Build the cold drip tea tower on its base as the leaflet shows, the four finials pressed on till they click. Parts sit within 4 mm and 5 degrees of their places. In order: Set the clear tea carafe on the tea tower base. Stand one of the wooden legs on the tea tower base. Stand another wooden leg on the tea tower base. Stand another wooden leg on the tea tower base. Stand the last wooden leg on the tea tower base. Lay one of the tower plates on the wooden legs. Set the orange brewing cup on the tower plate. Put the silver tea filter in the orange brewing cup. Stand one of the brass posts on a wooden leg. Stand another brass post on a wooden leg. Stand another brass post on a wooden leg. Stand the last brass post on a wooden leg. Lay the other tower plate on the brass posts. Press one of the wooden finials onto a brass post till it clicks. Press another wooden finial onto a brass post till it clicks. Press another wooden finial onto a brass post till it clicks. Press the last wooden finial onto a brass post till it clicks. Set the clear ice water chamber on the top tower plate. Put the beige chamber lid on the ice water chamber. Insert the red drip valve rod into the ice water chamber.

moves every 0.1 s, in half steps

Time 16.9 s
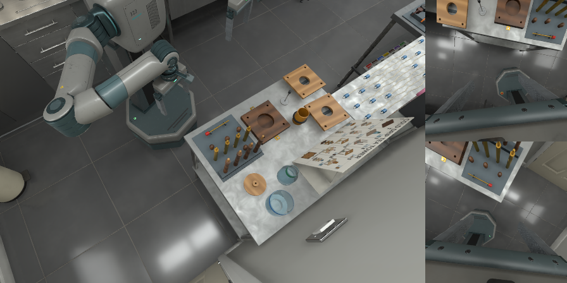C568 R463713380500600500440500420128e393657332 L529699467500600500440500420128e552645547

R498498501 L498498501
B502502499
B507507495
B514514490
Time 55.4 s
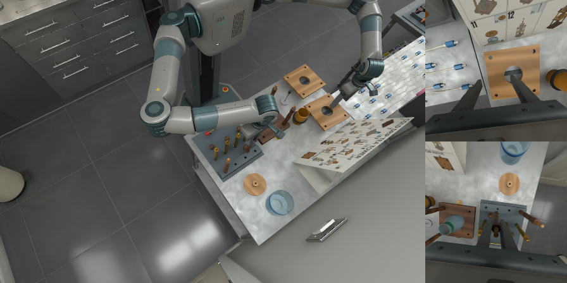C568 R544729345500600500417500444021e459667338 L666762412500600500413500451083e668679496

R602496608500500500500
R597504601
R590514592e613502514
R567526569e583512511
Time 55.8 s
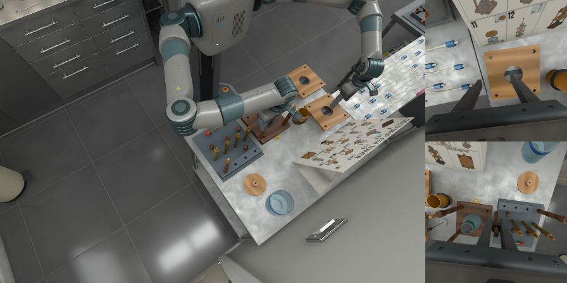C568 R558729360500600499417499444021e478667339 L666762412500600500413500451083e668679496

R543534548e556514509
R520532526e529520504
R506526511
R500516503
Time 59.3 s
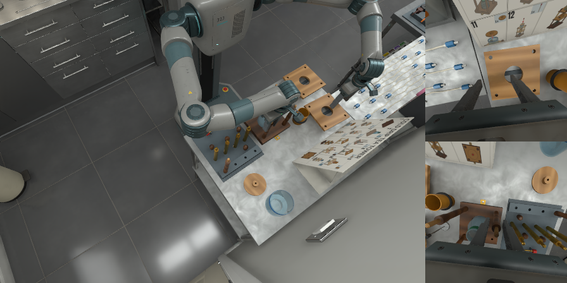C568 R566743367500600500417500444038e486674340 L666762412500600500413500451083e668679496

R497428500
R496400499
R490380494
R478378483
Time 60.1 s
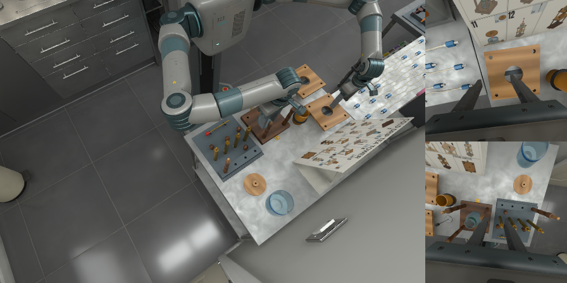C568 R555716356500600500417500444046e474659339 L666762412500600500413500451083e668679496

R392486408
R390492407
R392492408
R392494408
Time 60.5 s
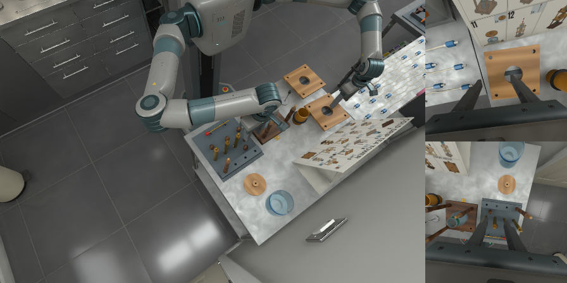C568 R538715341501600500417501444046e456661338 L666762412500600500413500451083e668679496

R390494407
R393500409
R405512420e429514512
R423526436
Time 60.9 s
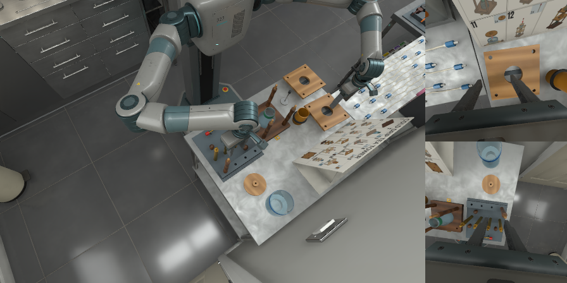C568 R522715327501600500417501444046e440664340 L665761412500600500413500451083e668679496

R451532459
R474530478
R491522492
R497514500
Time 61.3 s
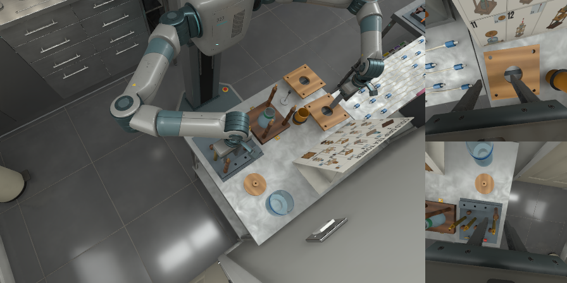C568 R517720322500600500417500444046e435666341 L665761412500600500413500451083e668679496

hold
hold
hold
hold
R499512502
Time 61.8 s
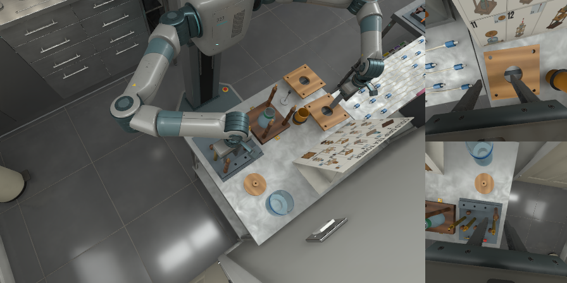C568 R517721322500600500417500444046e435667341 L665761412500600500413500451083e668679496

R499530502
R499562502
R500586500
R499596502
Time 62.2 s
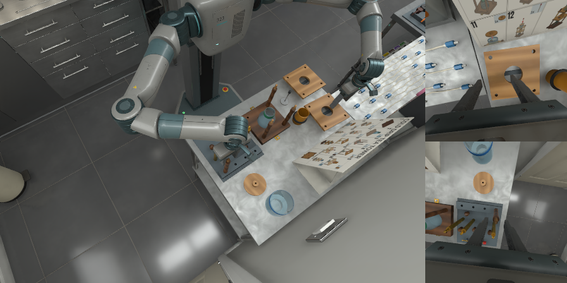C568 R517729322500600500417500444046e434670341 L665761412500600500413500451083e668679496

R499590502
R497570503500500500500
R499548502e504520498
R499526502e506506500
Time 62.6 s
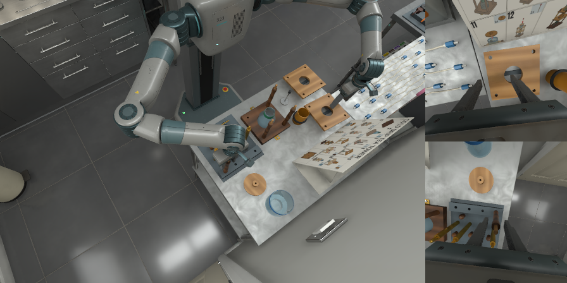C568 R517742322500600500417500444046e434676341 L665761412500600500413500451083e668679496

hold
hold
hold
hold
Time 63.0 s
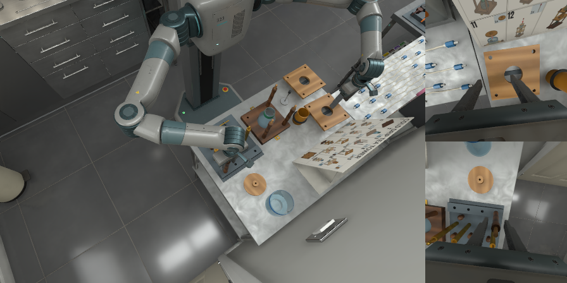C568 R517743322500600500417500444046e434676341 L665762412500600500413500451083e668679496

R499498502500500500466
hold
hold
hold
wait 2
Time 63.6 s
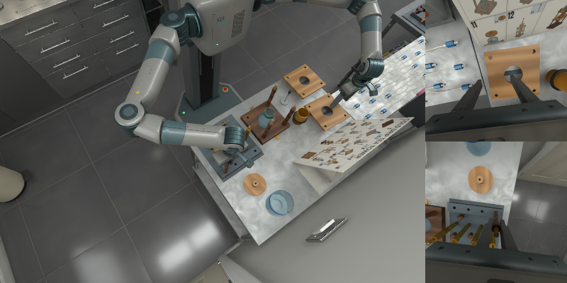C568 R517743322500600500417500444021e434676341 L665761412500600500413500451083e668679496

R500482503
R500464503
R502430510
R505402518
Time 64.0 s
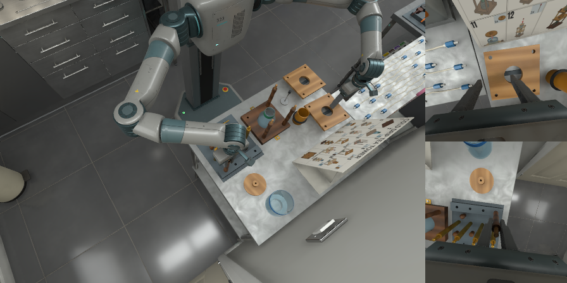C568 R517737323500600500417500444021e434674341 L665762412500600500413500451083e668679496

R515384540
R522380559
R531386577
R536392587e542440497
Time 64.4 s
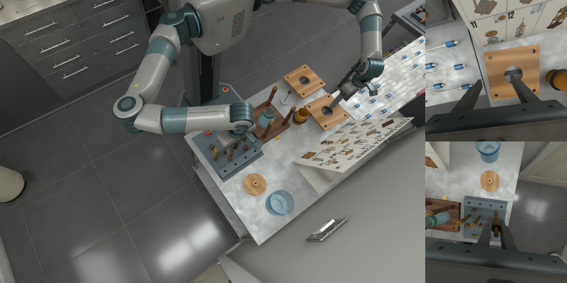C568 R521718332500600500417500444021e437666341 L665761412500600500413500451083e668679496

R537396594
R539402598
R541418608
R546436615
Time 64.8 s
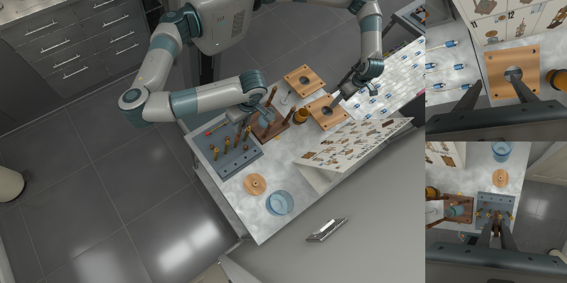C568 R528703348500600499417500444021e444656340 L665762412500600500413500451083e668679496

R549460623e572460499
R551484627e577464501
R549516626
R548546619
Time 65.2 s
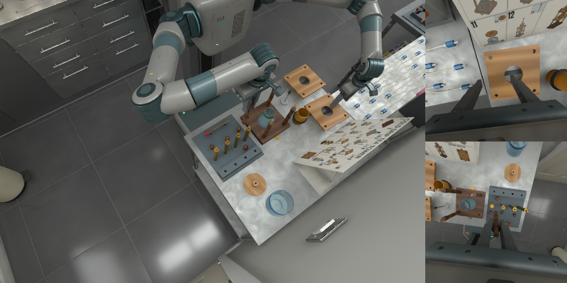C568 R536702368499600499417499444021e456650341 L666762412500600500413500451083e668679496

R543572609
R539588601
R536598595
R536602590e581544496
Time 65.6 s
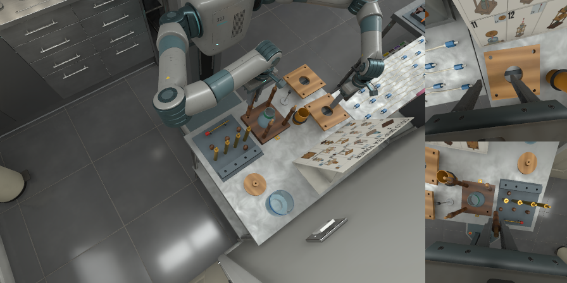C568 R543716384499600499417499444021e470654340 L666762412500600500413500451083e668679496

R531602580
R524596566
R516580546
R508562528
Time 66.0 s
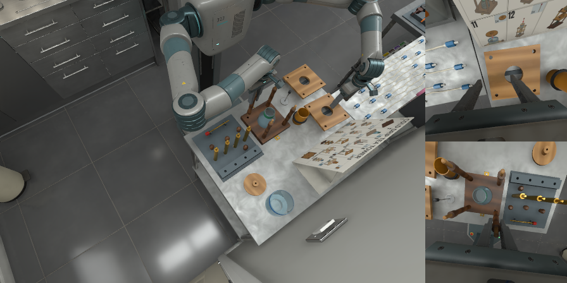C568 R547731394499600500417499444021e482661340 L666762412500600500413500451083e668679496

R502542513
R500528506
R497516503
R497510500
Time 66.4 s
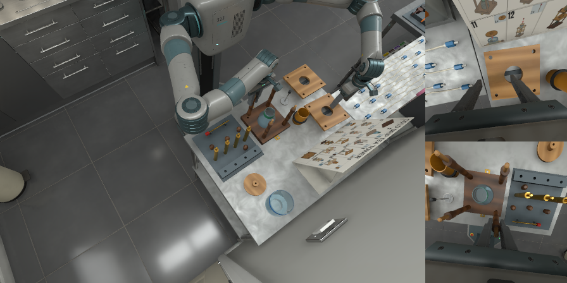C568 R548736395500600500417500444021e484666340 L666762412500600500413500451083e668679496

R497504500
hold
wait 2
R497500500
R497504497
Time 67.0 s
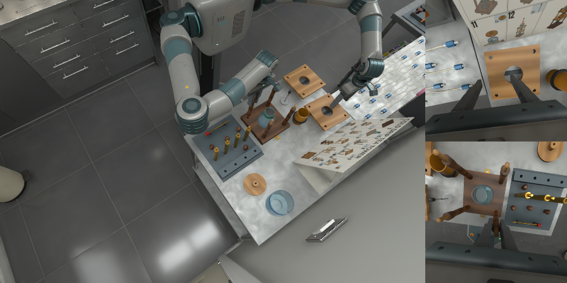C568 R548737395500600500417500444021e484666340 L666762412500600500413500451083e668679496

R497510497
R497512497
R497514500
R497512500
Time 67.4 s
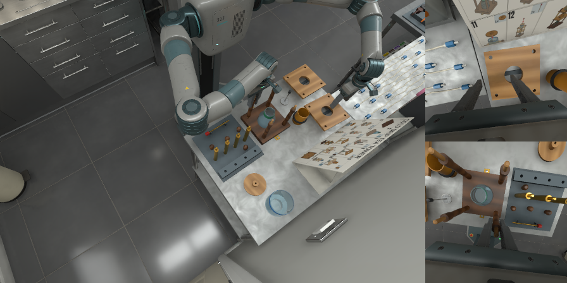C568 R548739394500600500417500444021e484668340 L666762412500600500413500451083e668679496

R497514500
R497512500
R497514500
R497512500
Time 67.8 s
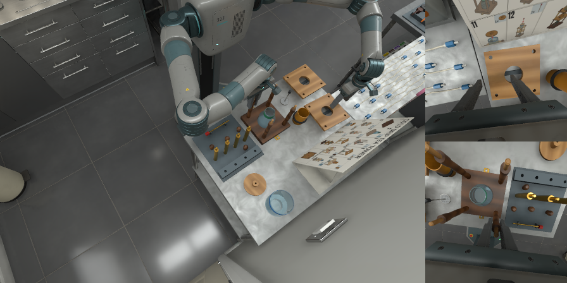C568 R548741394500600500417500444021e484669340 L666762412500600500413500451083e668679496

R499514502
R499512502
R499510502
R497506500
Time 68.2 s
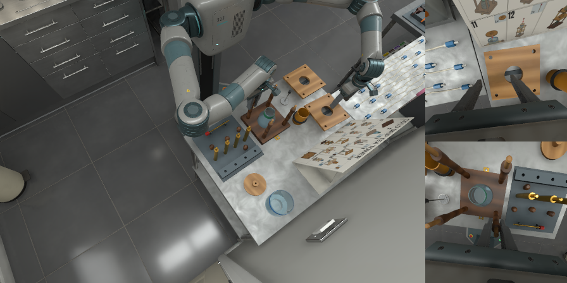C568 R548743394500600500417500444021e484671339 L666762412500600500413500451083e668679496

hold
hold
R496502502500500500517
hold
hold
